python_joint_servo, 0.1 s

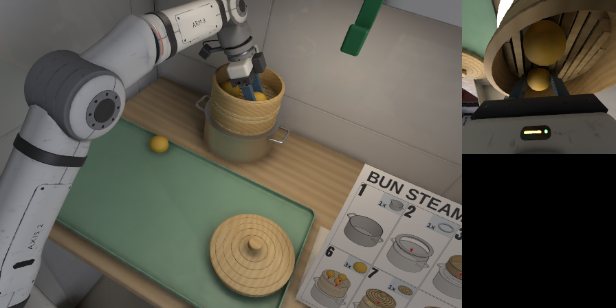R joints -4 37 57 -27 79 78, 734 -51 971, 16 -43 -89, 94 34 0, 49. Torso joints 289. Camera 145 -322 1432, 62 33 -72, 58 -80 13
arm.servo_j([-0.072, 0.640, 0.998, -0.468, 1.386, 1.361])
arm.gripper.move(0.049)
torso.move(0.289)

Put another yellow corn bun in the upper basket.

arm.servo_j([-0.071, 0.641, 0.997, -0.466, 1.386, 1.359])
arm.gripper.move(0.057)
